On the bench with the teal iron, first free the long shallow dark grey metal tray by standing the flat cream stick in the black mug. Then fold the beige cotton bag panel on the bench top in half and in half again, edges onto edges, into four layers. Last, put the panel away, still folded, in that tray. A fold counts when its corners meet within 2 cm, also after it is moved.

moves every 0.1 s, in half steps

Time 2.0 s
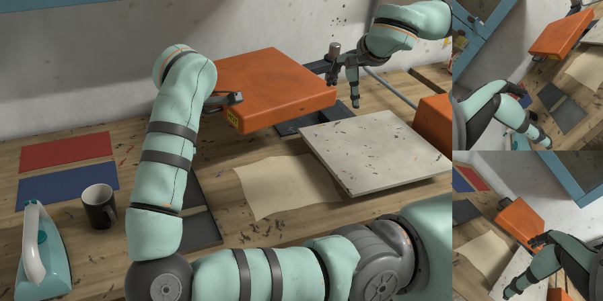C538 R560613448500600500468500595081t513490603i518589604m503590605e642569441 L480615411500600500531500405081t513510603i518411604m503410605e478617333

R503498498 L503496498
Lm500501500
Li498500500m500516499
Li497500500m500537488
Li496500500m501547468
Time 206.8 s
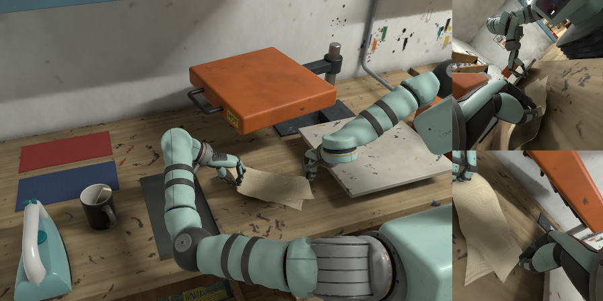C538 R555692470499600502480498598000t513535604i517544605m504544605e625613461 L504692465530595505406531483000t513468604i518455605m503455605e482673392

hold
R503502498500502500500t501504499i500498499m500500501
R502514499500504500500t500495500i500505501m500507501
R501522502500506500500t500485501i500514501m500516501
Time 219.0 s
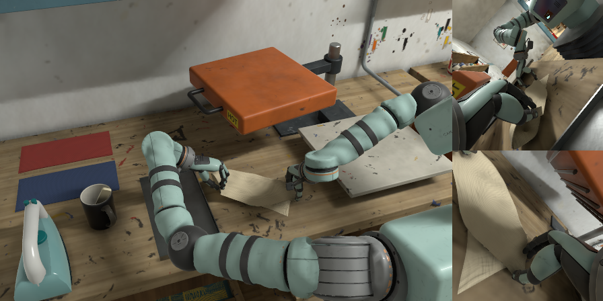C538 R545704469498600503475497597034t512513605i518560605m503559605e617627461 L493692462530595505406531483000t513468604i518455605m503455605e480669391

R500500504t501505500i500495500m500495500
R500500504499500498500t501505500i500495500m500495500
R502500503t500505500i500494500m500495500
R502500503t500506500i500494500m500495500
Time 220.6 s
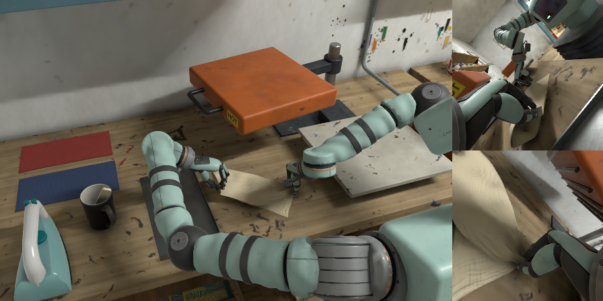C538 R544704472499600502475498597000t512528605i517540604m504540605e617628462 L493692462530595505406531483000t513468604i518455605m503455605e480670391

hold
hold
hold
hold
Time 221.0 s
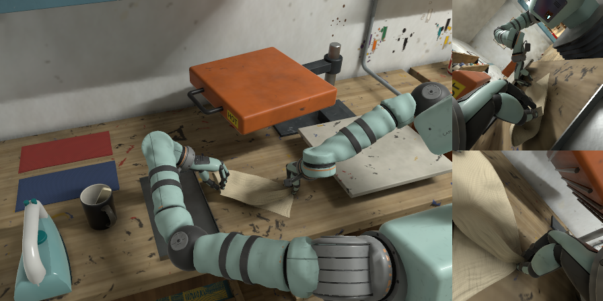C538 R544704472499600502475498597000t513528605i519539604m504540605e617628462 L493692462530595505406531483000t513468604i518455605m503455605e480669391

hold
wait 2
R504480495 L504482495
R505460492 L505466490
R510446489500498500500m500497499 L510454482496494498500
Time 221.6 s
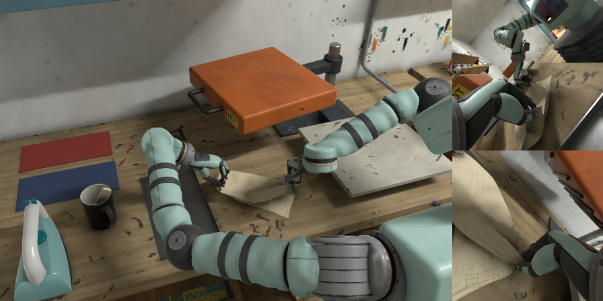C538 R545700471499600502475498597000t513528605i519539604m504540605e618625461 L493688461530595505406531483000t513468604i518455605m503455605e479668390

R514440484498496501500 L513446476492486495500e489492478
R517438482500496500500 L513442471491480494500e489496471
R519440481500496500500t501514496e522468501 L514442470490478492500e486492466
R518438480500494500500 L516442469488476491500e487488463
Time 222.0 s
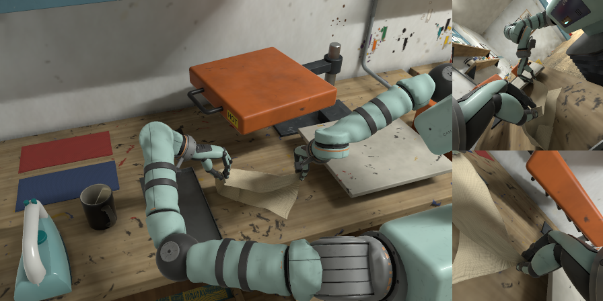C538 R548687467498600502472498596000t513528605i519539604m504540605e623616461 L496676455533594504411533468000t513468604i518455605m503455605e476666382

R518440480499494498500 L516442469488476491500e487486463
R520436479499496498500m500496498 L515438467490478492500e490484464
R520434476500498500500 L516438465490478492500e491486466
R519432474500498500500 L516438465490480492500e493488469
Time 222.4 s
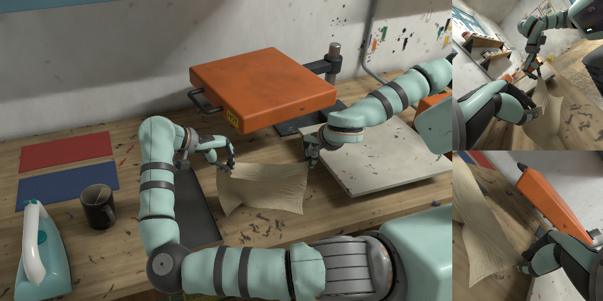C538 R552672462499600502469498595000t513528605i519539604m504540605e628607459 L499662447539592502422534448000t513468604i518455605m503455605e473662373

R518434472 L516438465490482492500e495492477
R517434473 L514438466491482494500e497492483
R517438473 L515442467491484494500e498496485
R516446476 L514450470494486494500e499498491
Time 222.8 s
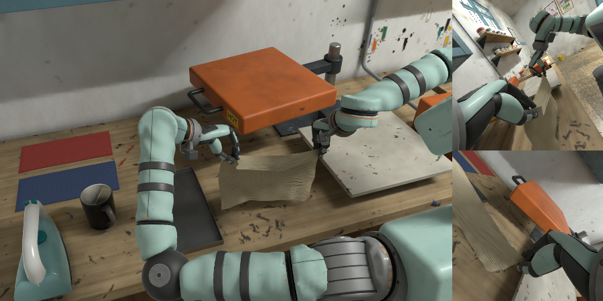C538 R555659457499600502468498595000t513528605i519539604m504540605e633598455 L502650440543590502430534437000t513468604i518455605m503455605e472660367

R512456481 L511458477495488496500e500500500
R508474490 L506476487496494498500
L504492495
hold
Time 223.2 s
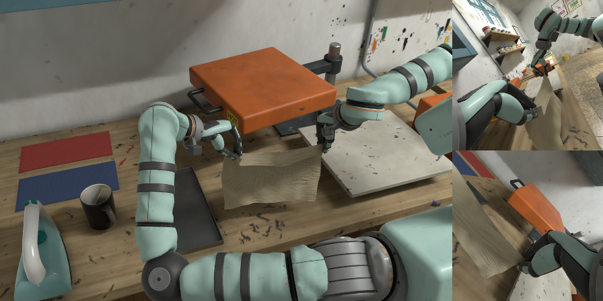C538 R556654455499600502468498595000t513528605i519539604m504540605e635595454 L503645437544590502435534432000t513468604i518455605m503455605e472660367

R503498498
hold
L503496498
hold
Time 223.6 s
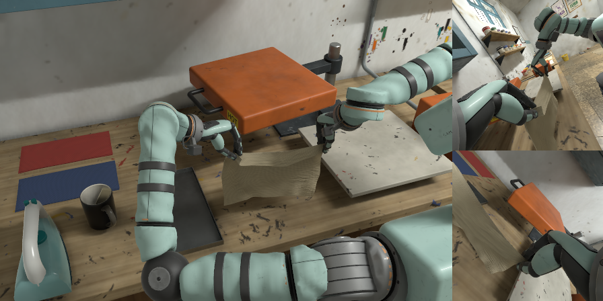C538 R556654454499600502468498595000t513528605i519539604m504540605e635595453 L503645437544590502435534432000t513468604i518455605m503455605e472660367

hold
hold
hold
hold
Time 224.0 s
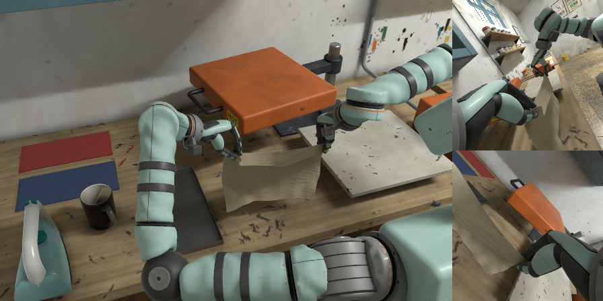C538 R556654454499600501468498595000t513528605i519539604m504540605e635595453 L503645437544590502435534432000t513468604i518455605m503455605e472660367

hold
hold
hold
hold
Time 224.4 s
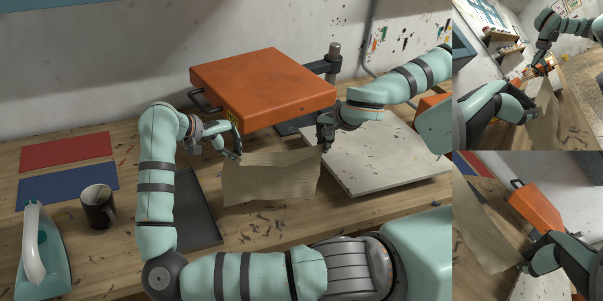C538 R556654454499600502468498595000t513529605i519539604m504540605e635595453 L503645437544590502435534432000t513468604i518455605m503455605e472660367

hold
hold
hold
hold
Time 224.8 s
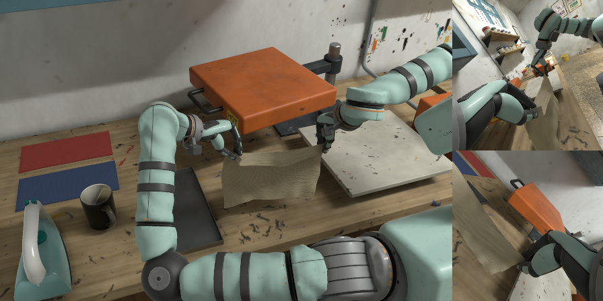C538 R556654454499600502468498595000t513529605i519539604m504540605e635595453 L503645437544590502435534432000t513468604i518455605m503455605e472660367

hold
hold
hold
hold
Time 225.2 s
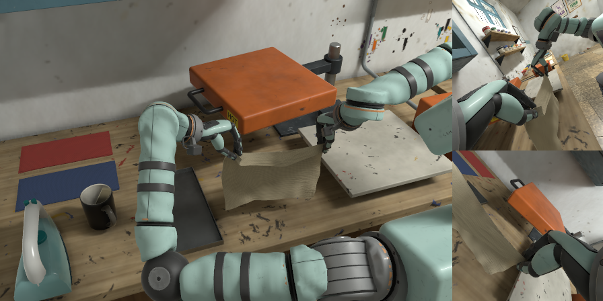C538 R556654454499600502468498595000t513529605i519539604m504540605e635595454 L503645437544590502435534432000t513468604i518455605m503455605e472660367

hold
hold
hold
hold
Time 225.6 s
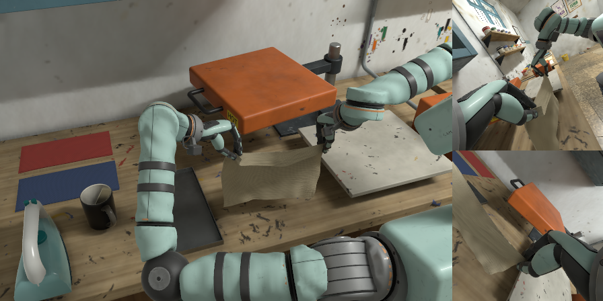C538 R556654454499600502468498595000t513529605i519539604m504540605e635595454 L503645437544590502435534432000t513468604i518455605m503455605e472660367

hold
hold
hold
hold
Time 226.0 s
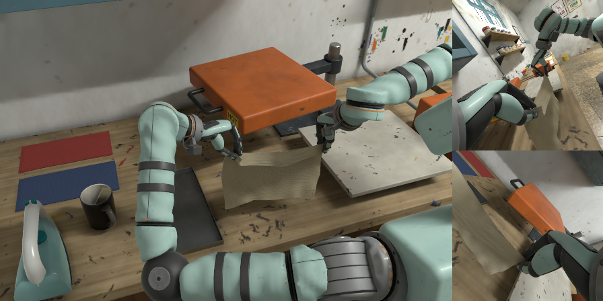C538 R556654454499600502468498595000t513529605i519539604m504540605e635595454 L503645437544590502435534432000t513468604i518455605m503455605e472660367

hold
hold
hold
hold
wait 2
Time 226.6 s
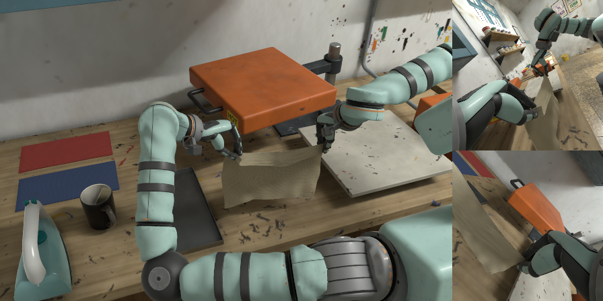C538 R556654454499600502468498595000t513529605i519539604m504540605e635595454 L503645437544590502435534432000t513468604i518455605m503455605e472660367

hold
R505512490 L505512490499498503500
R509528480 L509528480498494508500
R510536478 L510536475497494511500
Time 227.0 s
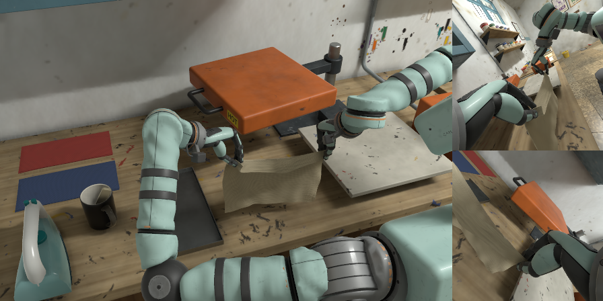C538 R557657452499600502468498595000t513529605i519539604m504540605e634596454 L504649436542591502435532431000t513468604i518455605m503455605e472662364

R508538483 L511536479499498510500
R502540503 L503538501503504505500
R494540525 L495538522506510501500
R488536538 L490536534507514500500
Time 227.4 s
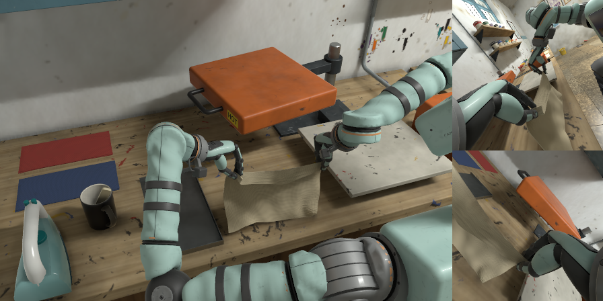C538 R556668454499600501468498595000t513529605i519539604m504540605e631600456 L503659436538592503431531434000t513468604i518456605m503455605e474668362

R488534542 L490534537507516500500
R490532541 L490534534508516502500
R489532540 L492532533508514502500
R490532537 L494532532509514504500e514524543
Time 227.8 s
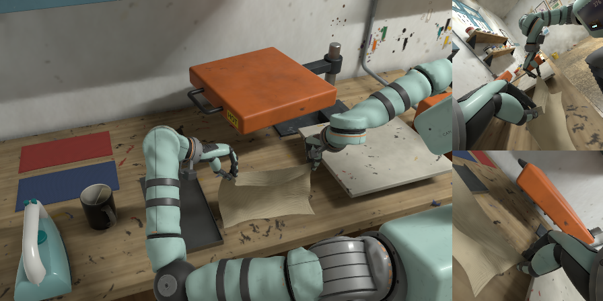C538 R553676464499600501468499595000t513529605i519539604m504540605e630607460 L501667445538592504424534445000t513468604i518456605m503455605e476672371

R490534537 L493534530510514508500e516522542
R490534537 L491534531510514508500
R490532537 L493532530510512508500
R492528533 L493530528510512508500
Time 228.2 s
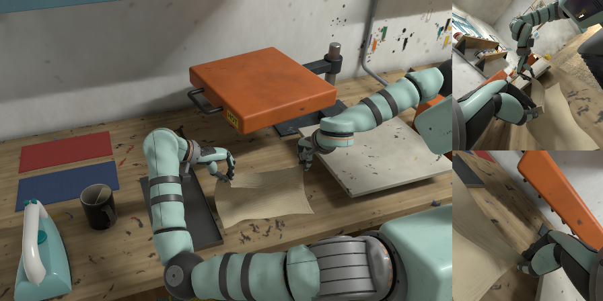C538 R550684472499600501468499595000t513529605i519539604m504540605e628613462 L498676452534594507417533456000t513468604i518456605m503455605e479676379

R493524528 L496524524507510507500
R497514514 L500512512
hold
L502496496501500502500
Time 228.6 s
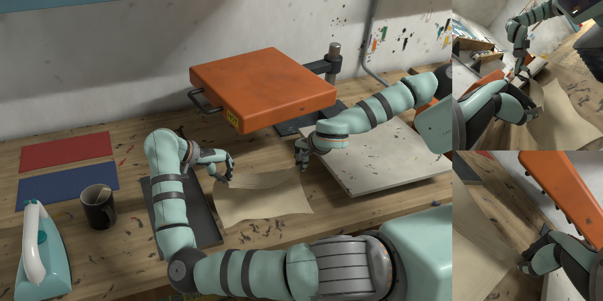C538 R549687475499600501468498595000t513529605i519539604m504540605e627617463 L498679455532595508414532459000t513468604i518456605m503455605e480677382

R503494498
hold
L503496501
hold
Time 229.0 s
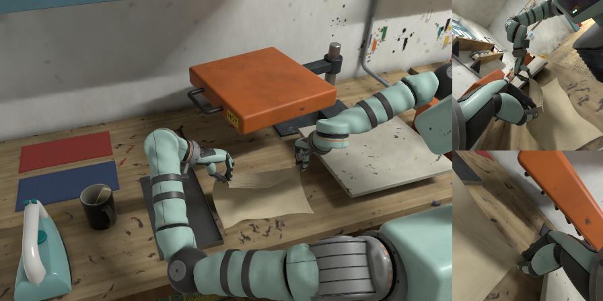C538 R549687475499600501468498595000t513529605i519539604m504540605e627617463 L497679455531595508414532459000t513468604i518456605m503455605e480677382

hold
hold
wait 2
R509502476500502500500 L506510482504506502500
R514506454500506500500e491502496 L510524466507512503500
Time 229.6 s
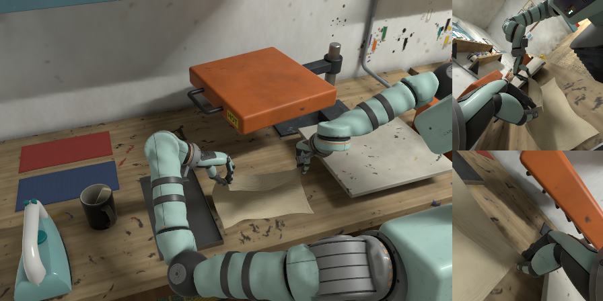C538 R550687472499600502470498595000t513529605i519539604m504540605e626616463 L498681453531595509413532463000t513468604i518455605m503455605e480678381

R516510441501508502500 L511532460505514504500
R516518441503508501500 L510538463505512504500
R514526447502508499500 L509540469504510502500
R511532453503506501500 L508544474501508502500
